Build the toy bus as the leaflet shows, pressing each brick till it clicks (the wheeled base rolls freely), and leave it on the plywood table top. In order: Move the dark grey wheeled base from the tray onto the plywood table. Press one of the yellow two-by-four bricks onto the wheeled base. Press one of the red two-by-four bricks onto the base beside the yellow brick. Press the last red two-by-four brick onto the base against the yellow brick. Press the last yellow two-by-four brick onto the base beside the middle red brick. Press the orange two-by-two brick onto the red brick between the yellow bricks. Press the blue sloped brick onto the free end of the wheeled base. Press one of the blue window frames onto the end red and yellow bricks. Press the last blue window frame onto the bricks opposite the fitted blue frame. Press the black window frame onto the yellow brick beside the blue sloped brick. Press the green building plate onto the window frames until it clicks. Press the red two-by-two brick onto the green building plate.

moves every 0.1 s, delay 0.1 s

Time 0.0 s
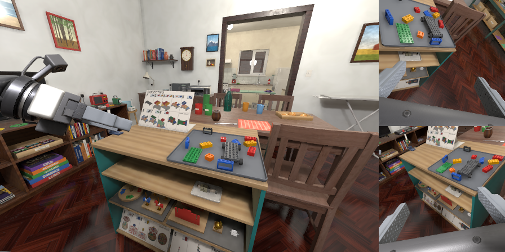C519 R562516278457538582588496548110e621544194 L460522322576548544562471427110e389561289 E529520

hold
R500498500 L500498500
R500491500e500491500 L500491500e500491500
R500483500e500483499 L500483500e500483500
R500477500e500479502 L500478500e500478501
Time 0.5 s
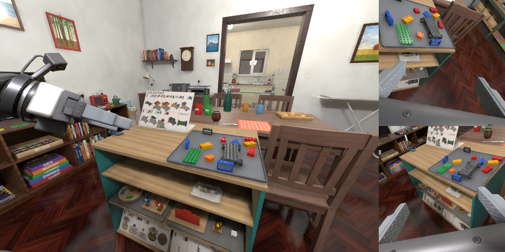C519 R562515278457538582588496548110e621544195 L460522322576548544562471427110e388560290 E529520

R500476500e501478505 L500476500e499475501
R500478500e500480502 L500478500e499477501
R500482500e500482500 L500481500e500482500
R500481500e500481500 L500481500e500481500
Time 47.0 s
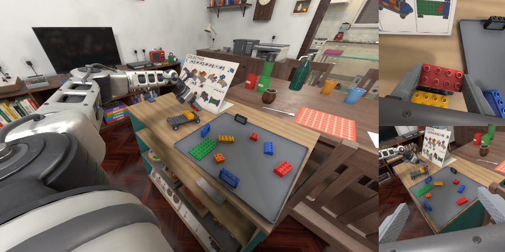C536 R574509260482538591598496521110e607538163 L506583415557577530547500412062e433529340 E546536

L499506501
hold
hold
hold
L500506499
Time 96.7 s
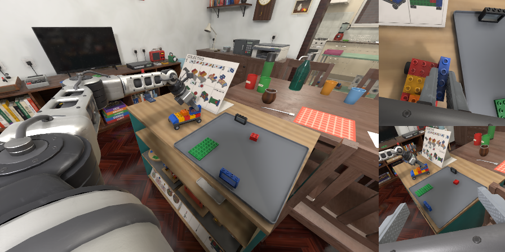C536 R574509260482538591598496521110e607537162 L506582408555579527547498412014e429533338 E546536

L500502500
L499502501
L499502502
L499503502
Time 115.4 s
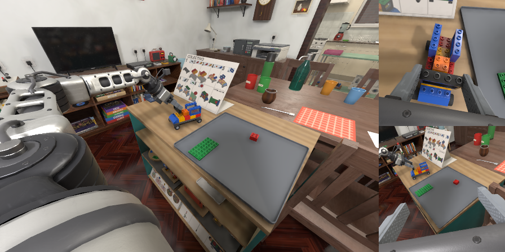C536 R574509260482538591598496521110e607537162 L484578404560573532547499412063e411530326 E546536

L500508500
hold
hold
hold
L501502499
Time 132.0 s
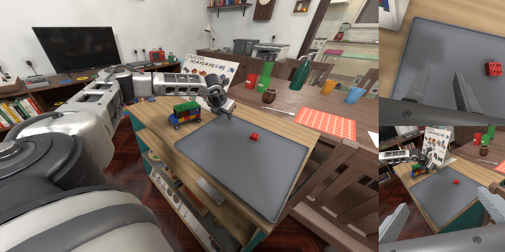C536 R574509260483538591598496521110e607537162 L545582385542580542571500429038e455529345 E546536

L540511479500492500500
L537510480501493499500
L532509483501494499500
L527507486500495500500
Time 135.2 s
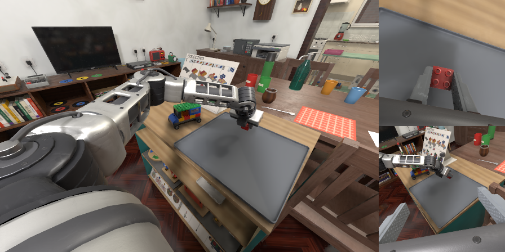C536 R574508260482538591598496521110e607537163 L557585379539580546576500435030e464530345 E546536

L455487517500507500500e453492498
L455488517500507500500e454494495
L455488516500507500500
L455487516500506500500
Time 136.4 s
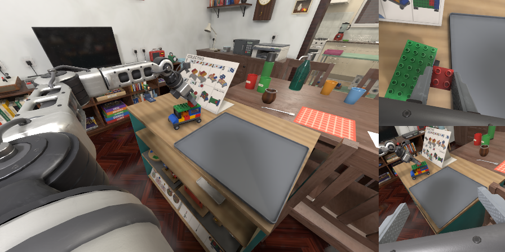C536 R574509260482538591598496521110e607537163 L497568400552580531552500414030e418529332 E546536

L468496512500505501500
L476503509500503500500
L484510506500502500500
L492513503
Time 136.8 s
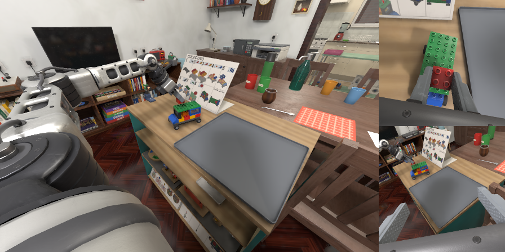C536 R574509260482538591598496521110e607537163 L486569404553580528547500412030e415529330 E546536

L497511501
L500507500
hold
hold
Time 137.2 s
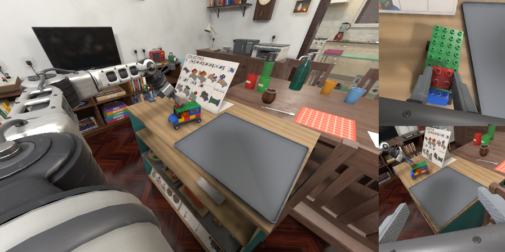C536 R574509260482538591598496521110e607537163 L486572405553580528547500412030e415529330 E546536

hold
L499502499
L498505498
L498506498
L499505499
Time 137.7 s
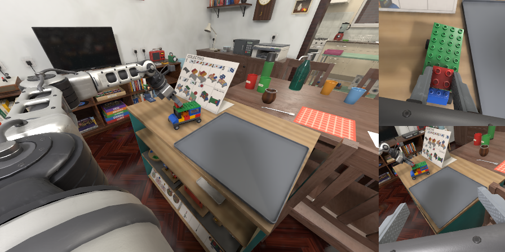C536 R574509260482538591598496521110e607537163 L485574404553580528547500412030e415530329 E546536

L500504500
hold
L500501501
L499502502
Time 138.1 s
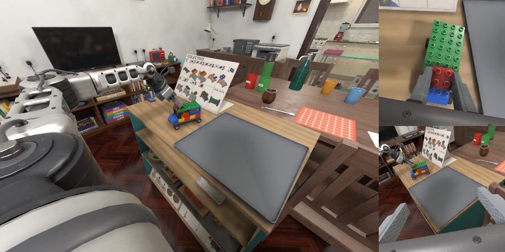C536 R574509260482538591598496521110e607537163 L485575404553580528547500412030e415530329 E546536

hold
L500502500
L500505500500500501500
L499509500
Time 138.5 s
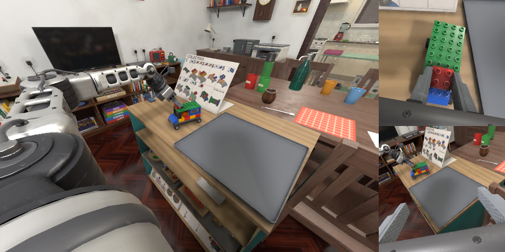C536 R574509260482538591598496521110e607537163 L485575404553580528547500412030e415530330 E546536

L499514500499500502500
L499516500498500503500
L499516500
L498515500
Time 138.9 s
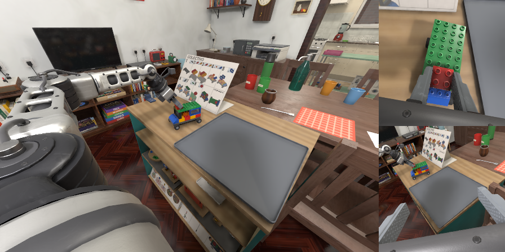C535 R574509260482538591598496521110e607537163 L485576405553580528547500412030e415530330 E546536

L498509499499500502500
L498503499499500501500
L499502500
L500501500500500500500
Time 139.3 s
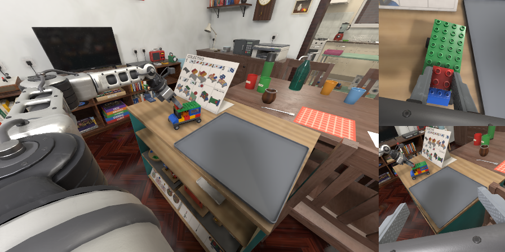C536 R574509260482538591598496521110e607537163 L485576404553580528547500412030e415530329 E546536

L500501500500500500500
hold
L500501501500500500510
L500501501500500500509
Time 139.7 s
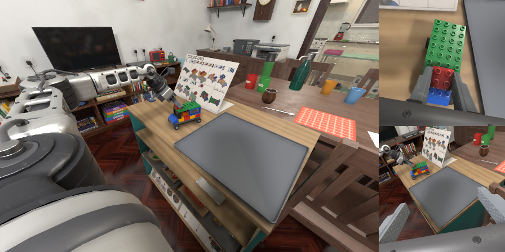C536 R574509260482538591598496521110e607537163 L485576404553580528547500412039e415530329 E546536

L500501500
hold
hold
hold
L500489500500500500531
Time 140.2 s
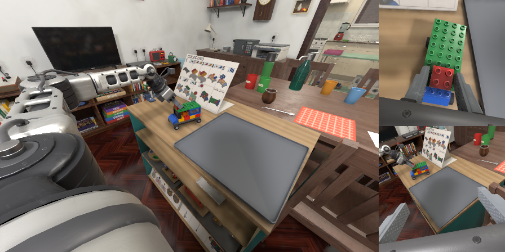C536 R574509260482538591598496521110e607537163 L485576404553580528547500412039e415530329 E546536

L498477499
L491468495
L482465490
L475466487
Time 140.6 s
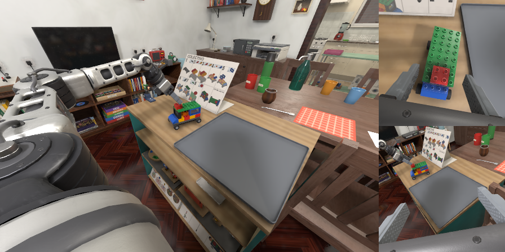C536 R574509260482538591598496521110e607537163 L481563402553580529547501412070e411529327 E546536

L472469485
L474473486
Re499500500 L477478488e491505490
L481483490
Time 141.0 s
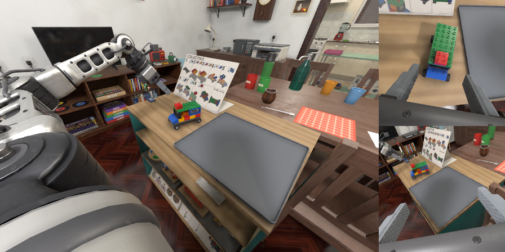C536 R574509260482538591598496521110e607538163 L469551396553580529547501412070e405530321 E546536

L486486492
L492493496
L498498499
hold
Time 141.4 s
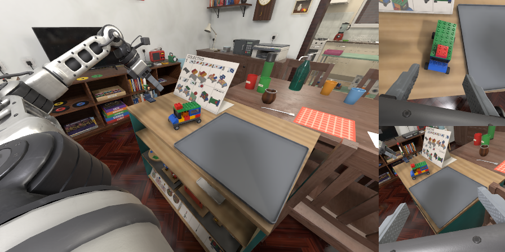C536 R574509260482538591598496521110e607538163 L465548394553580528547500412070e404531319 E546536

hold
L500500500
hold
hold
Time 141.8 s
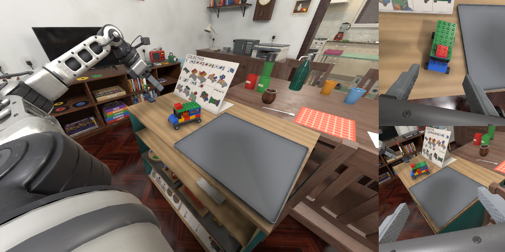C536 R574509260482538591598496521110e607538163 L465548394553580528547500412070e404531319 E546536

hold
hold
hold
hold
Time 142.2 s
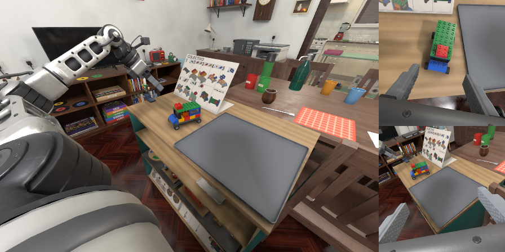C536 R574509260482538591598496521110e607538163 L465548394553580528547500412070e404531319 E546536

done
